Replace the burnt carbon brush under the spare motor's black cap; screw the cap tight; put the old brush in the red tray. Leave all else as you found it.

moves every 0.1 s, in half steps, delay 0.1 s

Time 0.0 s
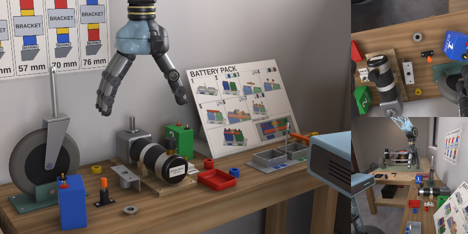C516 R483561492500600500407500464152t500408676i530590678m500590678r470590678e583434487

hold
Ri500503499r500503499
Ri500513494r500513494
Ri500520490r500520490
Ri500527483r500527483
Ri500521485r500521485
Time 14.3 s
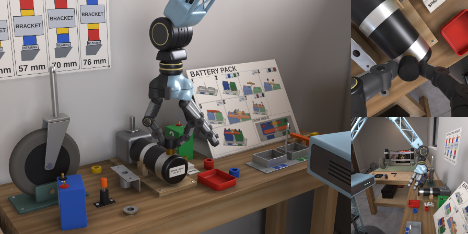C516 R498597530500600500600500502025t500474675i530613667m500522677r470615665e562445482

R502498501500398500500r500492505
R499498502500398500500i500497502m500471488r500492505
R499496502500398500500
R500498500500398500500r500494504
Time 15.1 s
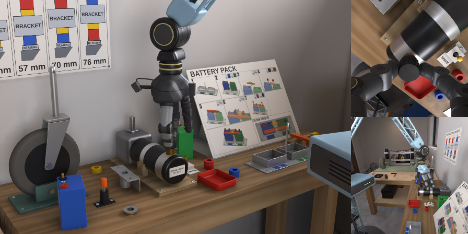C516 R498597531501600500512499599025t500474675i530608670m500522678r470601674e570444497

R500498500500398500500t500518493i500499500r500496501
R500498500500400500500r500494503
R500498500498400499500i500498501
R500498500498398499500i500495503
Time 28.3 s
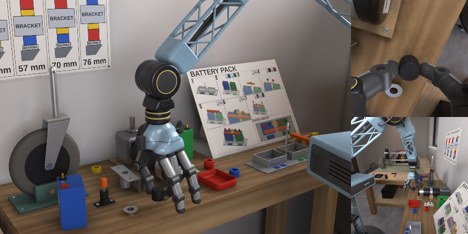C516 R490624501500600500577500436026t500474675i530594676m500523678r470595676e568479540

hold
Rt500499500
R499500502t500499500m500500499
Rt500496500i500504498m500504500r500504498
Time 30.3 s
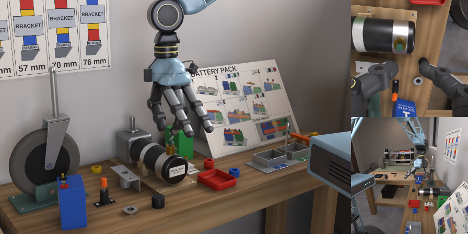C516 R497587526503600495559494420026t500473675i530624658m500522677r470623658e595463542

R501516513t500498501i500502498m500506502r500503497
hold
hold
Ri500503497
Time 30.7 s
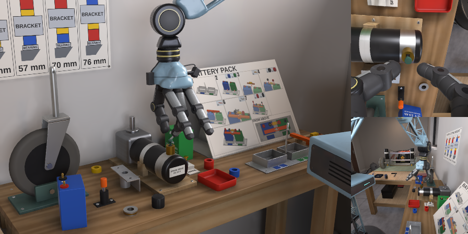C516 R498590530503600495558494419025t500474675i530623659m500523677r470624658e596465544

R501502498i500503497m500501500
R500518500t500502500i500502498m500495499r500499501
R497532501t500501500i500503497m500499500r500501500
R497532501t500504500m500496500
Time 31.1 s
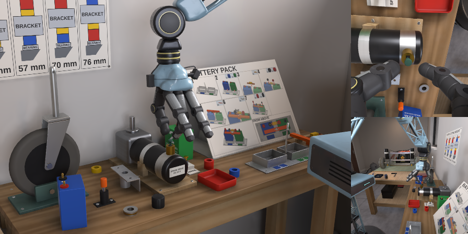C516 R498592530503600495558494419025t500474676i530621660m500523678r470624657e595465544

R500524500t500504500m500496500
R501512498500500500500t500504500m500496500r500499501
Rt500504500m500496500
Rt500504500m500496500
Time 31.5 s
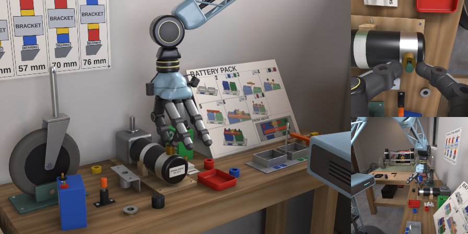C516 R497597530504600495558494419017t500478675i530621660m500519678r470625657e593468545

Rt500504500m500496500
Rt500504500m500496500
Rt500504500m500496500
R500494500t500501500m500498499
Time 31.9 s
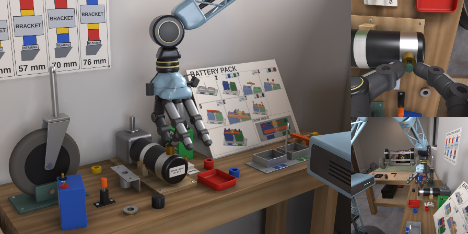C516 R497597530504600495558494419010t500482676i530621660m500515678r470625657e593468545

R500476500t500503498i500501499m500494497r500497502
R502454501t500504498i500496503m500492496r500492507
R508432501i500493506e530472488
R522428504t500505498i500493505r500492506
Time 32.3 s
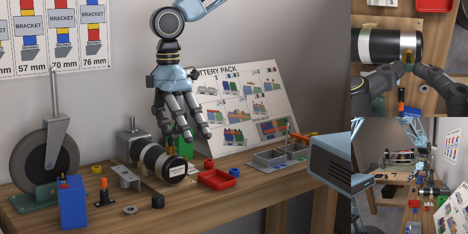C516 R498590530503600495558494419008t500482675i530616664m500514677r470620661e595465544

R562456511i500495503m500493498r500492506
R599488515i500496503r500492506
R619506519i500493504r500492505
R613514518
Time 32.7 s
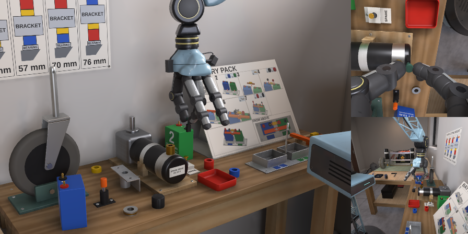C516 R513582533503600495558494419008t500483675i530610669m500514677r470611668e608457541

R589538513i500497502m500492497
R561558509i500495502r500495503
R530558505r500493504e504522523
R510542502
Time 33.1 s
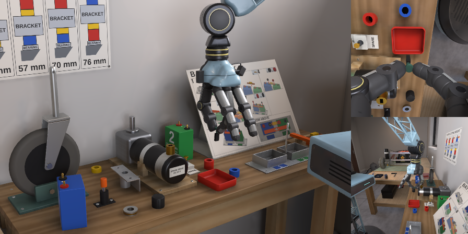C516 R530591536503600495558494419008t500483675i530602673m500514677r470604672e621454540

R500520500i500495502
hold
R500500500
hold
R500506500498500499500
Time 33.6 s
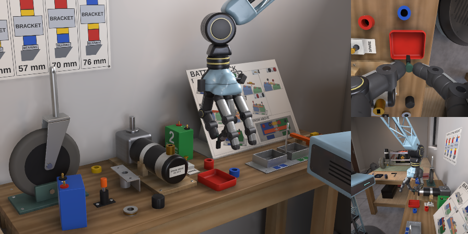C516 R530595536503600495558494419008t500483675i530596675m500514677r470599675e620457543

R498526499490500494500
R496552499482500486500
R494578500473500481500e437572553
R496590500470500478500e418572541
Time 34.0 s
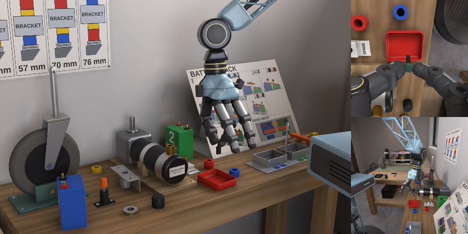C516 R530601535508599488557485419008t500483675i530596676m500514677r470599675e617464549

R495578502473500481500e432570536
R499560504482500486500t500503499i500499501m500495498r500499500e461564534
R502538501t500501500i500499500m500498500
R501524498498500499500t500499500i500500499m500501500r500501500
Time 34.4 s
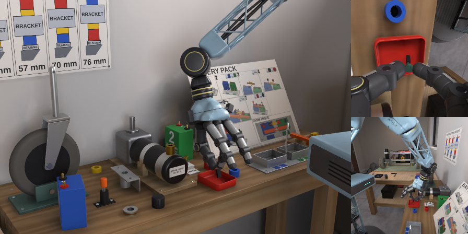C516 R529617535522593469554462424008t500483675i530596676m500514678r470598675e603479558

Ri500501500
R501502503t500499500i500501500
Rt500499500m500501500
Rt500496500m500504500
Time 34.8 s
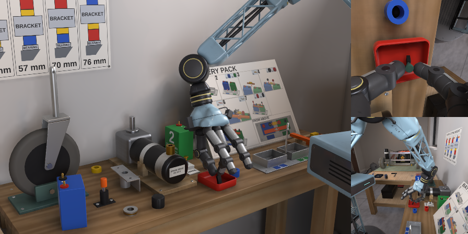C516 R530620535522592468553461425011t500481675i530596676m500516678r470600675e602482559

Rt500492500i500511494m500509500r500509494
Rt500492500i500517491m500509500r500512492
Ri500516490m500506500r500514491
Ri500516489r500515489
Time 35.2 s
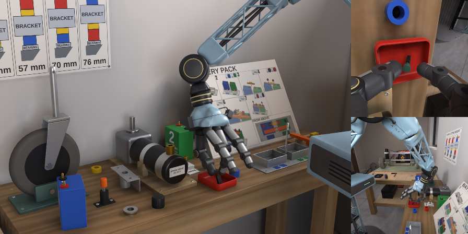C516 R530620535522592469553462425026t500474675i530609669m500524678r470608669e602482559

Ri500513490r500513490
hold
Ri500504496r500505496
hold
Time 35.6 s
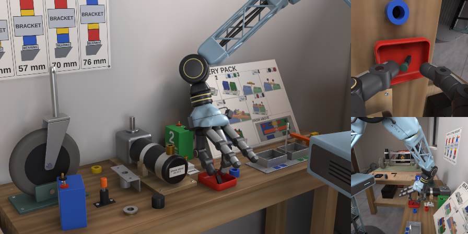C516 R530620535522592469553462425029t500472675i530623659m500525678r470623659e602482559

Ri500502498r500501499
hold
Ri500503497
Ri500505496r500502498
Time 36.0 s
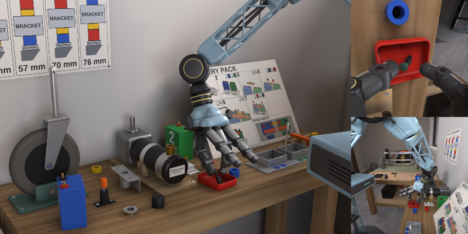C516 R530620535522592469553462425029t500472675i530621660m500525678r470623658e602482559

Rr500503497
Ri500503497
hold
hold
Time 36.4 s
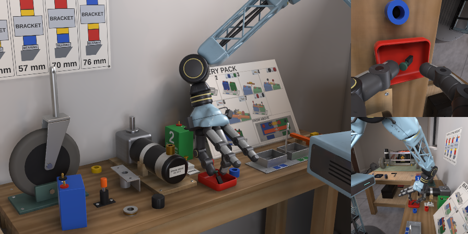C516 R530620535522592469553462425029t500472675i530625657m500525678r470622659e602482559

R497480503502498501500
R492460510503496503500
R472456532509486510500
R452466556518476515500
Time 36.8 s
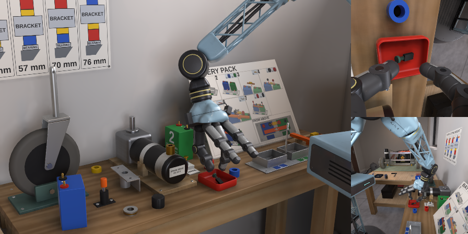C516 R528615537521593471556464425029t500472675i530625657m500525678r470622659e604478557

R438472570522470520500
R437472572522468521500t500501500m500499500r500503498
R441480569522468521500t500502500i500499501m500496499r500502498
R449496559518472520500t500501500i500501500m500499500r500502498
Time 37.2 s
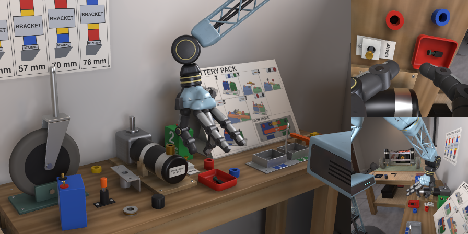C516 R517609550513598486573481435029t500472675i530625657m500525678r470623659e602475555

R467514534512484513500t500501500i500499501m500497500r500500499
R488526515t500500501i500499500m500501501r500501499
R497522503i500500499
Ri500504496
